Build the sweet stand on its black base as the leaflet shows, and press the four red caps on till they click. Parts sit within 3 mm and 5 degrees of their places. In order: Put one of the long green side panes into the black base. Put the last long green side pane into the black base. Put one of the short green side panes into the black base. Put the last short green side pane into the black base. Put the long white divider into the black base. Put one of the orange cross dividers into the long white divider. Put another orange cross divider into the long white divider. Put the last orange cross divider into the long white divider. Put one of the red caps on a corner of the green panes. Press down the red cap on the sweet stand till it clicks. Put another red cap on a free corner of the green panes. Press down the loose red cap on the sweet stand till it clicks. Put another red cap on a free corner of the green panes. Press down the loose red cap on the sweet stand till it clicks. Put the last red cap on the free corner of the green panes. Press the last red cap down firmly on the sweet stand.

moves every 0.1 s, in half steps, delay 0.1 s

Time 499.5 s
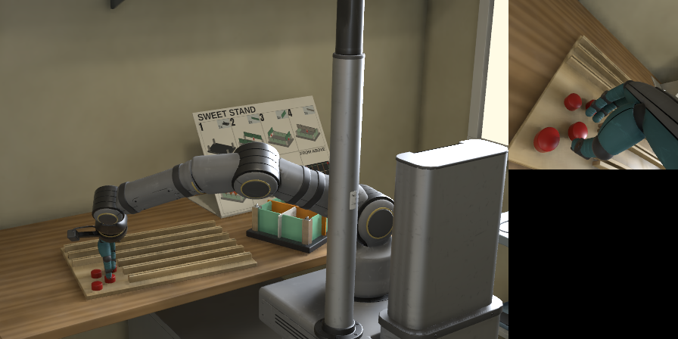C517 R418676627500600500483500599032t513517604i518561606m504562605e498605585

Rt500504500i500494500m500495500
Rt500504500i500494500m500495500
Rt500504500i500493500m500495500
Rt500504500i500493499m500495500
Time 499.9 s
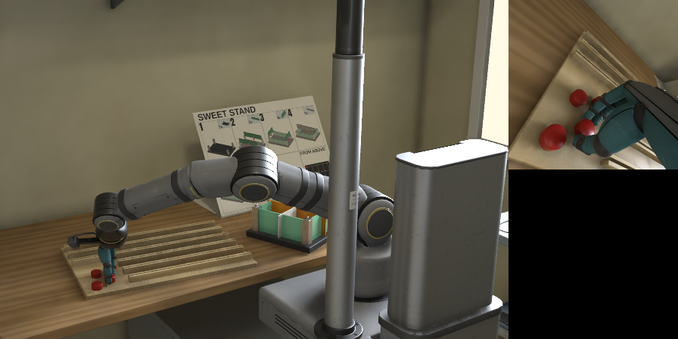C517 R418679627500600500483500599022t513521604i518554606m504556605e498607585

Rt500499500i500499499m500495500
Rm500495500
Rt500503499i500497499m499500500
Rt500508498i500494499m500500499
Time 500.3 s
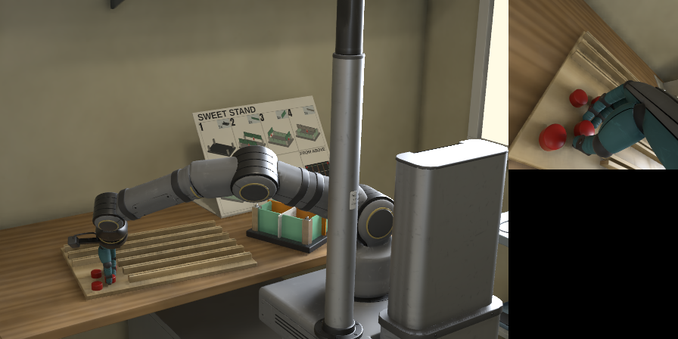C517 R418679627500600500483500599020t513519605i518552605m504552606e498607585

Rt500511498i500493499m500499499
Rt500508499i499495499
R501492502t501509498i499494498
R501482502
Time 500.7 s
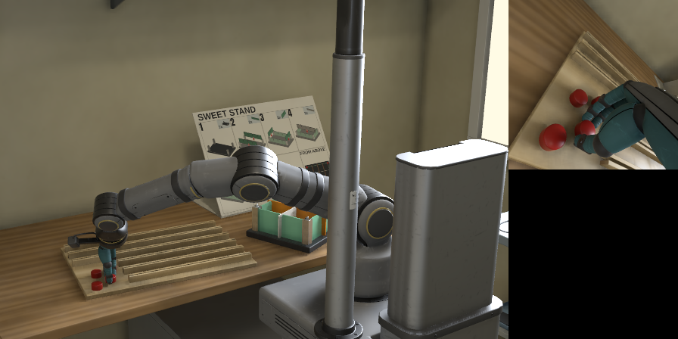C517 R418679627500600500483500599018t512521604i518551606m504553605e498607585

R501466502i500493498
R501452502m500497499
R503444501t502509498
R501442502
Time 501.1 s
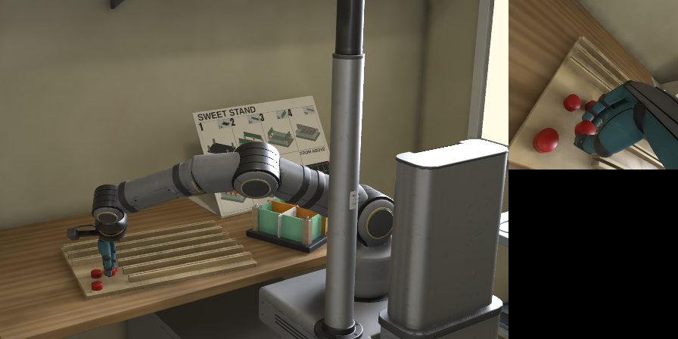C517 R418674627500600500483500599017t512522604i518551606m503553605e499605585

R503458501t502510498
R501474502t501510498i499492497
hold
hold
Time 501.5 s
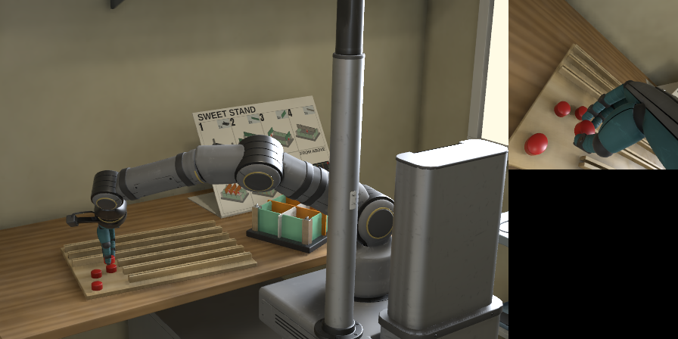C517 R418667627500600500483500599017t513521604i518551606m503552605e500602586

Rt501511498
hold
R503490503
R508470508500498500500t502512497
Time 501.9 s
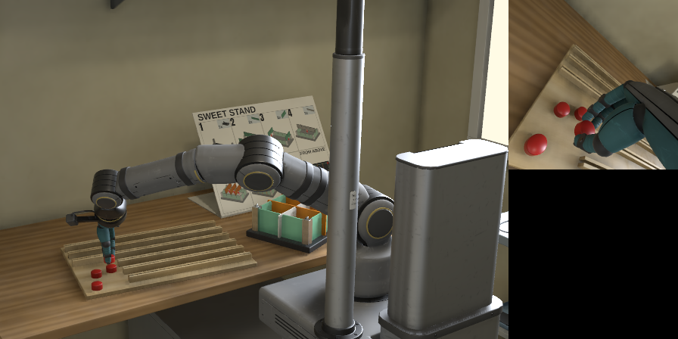C517 R418667627500600500483500599017t513521605i518551605m503552605e500602586

R521450519500494500500i499492497
R542434537500488500500
R565434557500482500500t501512497i499491497
R586444575500476500500
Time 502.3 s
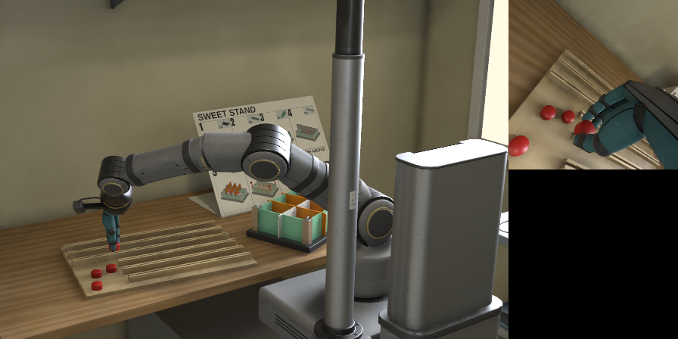C517 R422659630500600500479500598017t513522605i518551605m503552605e503597586

R598460589500474500500
R607476594500472500500
R610488597502470499500
R611496594502470499500
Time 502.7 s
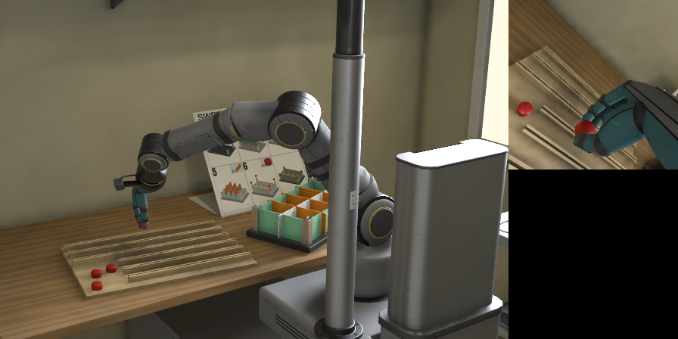C517 R437653644499600500465500594017t513522605i518551605m503552605e517582591

R611500594499470498500
R612502596499470498500
R612500596499468498500
R610500597500470500500
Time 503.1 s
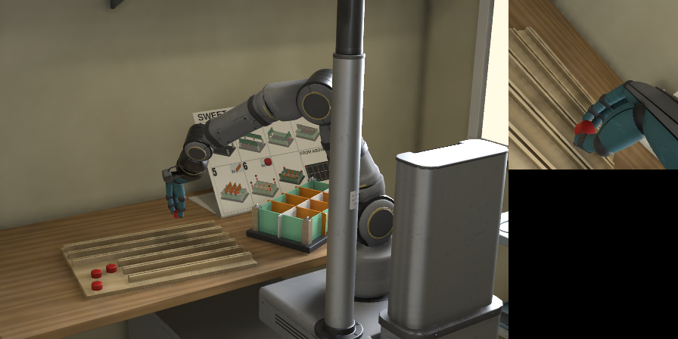C517 R456653659500600500449500586017t513522605i518551605m503552605e531573600

R610500597500470500500
R610500597500470500500
R610500597500470500500
R609502595500470500500
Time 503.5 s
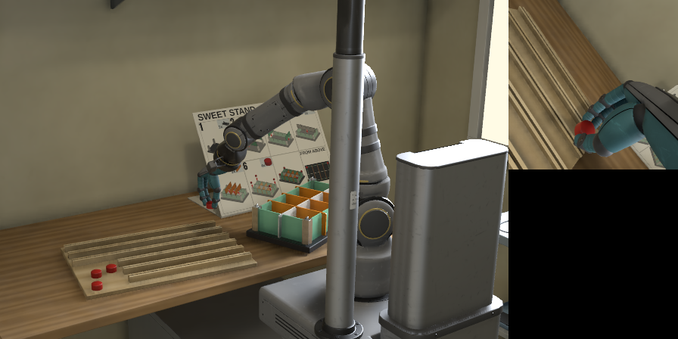C517 R474653674500600499435500576017t513522605i518551605m503552605e543570608

R608504596502470499500
R606510596502470499500
R593516587503472501500
R569524566503478503500e458514533
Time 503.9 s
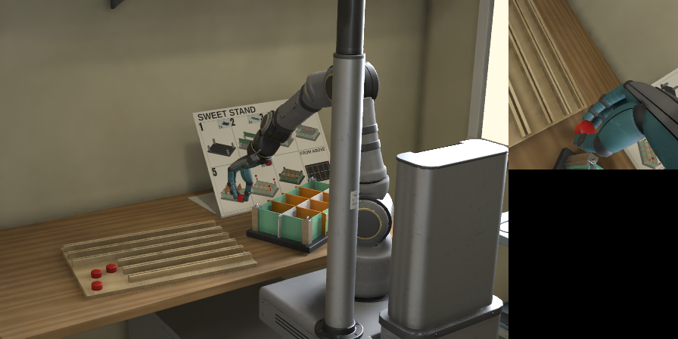C517 R492654689501600499424501565017t513522605i518551605m503552605e545570612

R544526542503484503500
hold
hold
R504502505500500500500
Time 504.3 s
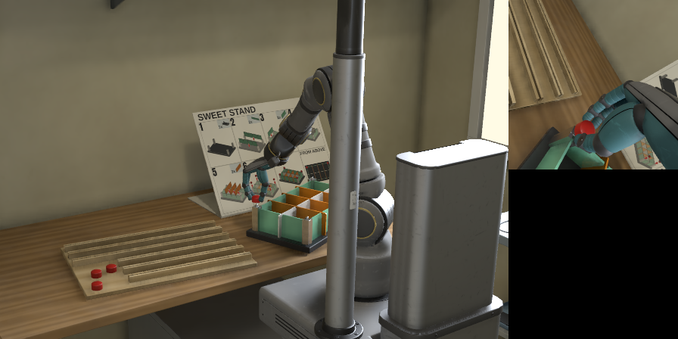C517 R499658695499600500419499558017t513522605i518551605m503552605e540572617

hold
hold
R499504498
R499508498499500498500
R499512498
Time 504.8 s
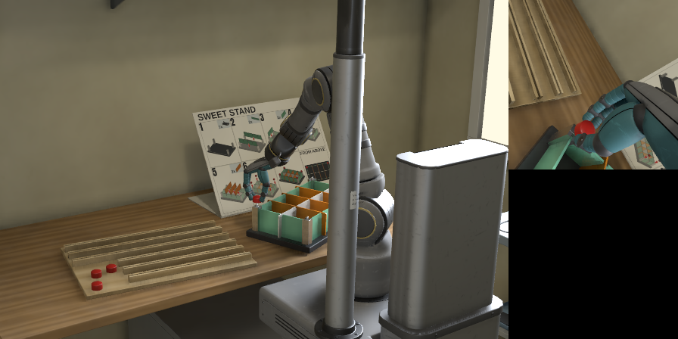C517 R499658696499600500419499558017t513522605i518551605m503552605e539572617

R500512500
R500512500
R500510500
R500508500
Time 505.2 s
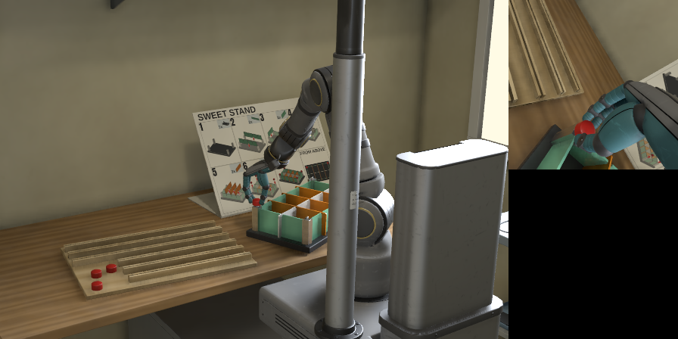C517 R499660695500600500419500558017t513522605i518551605m503552605e538572618

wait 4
R501502502t501508498i500493498
Rt500503500i500498500m500499500
Rt500499500i500501500m500501500
Rt500499500i500501500m500502500
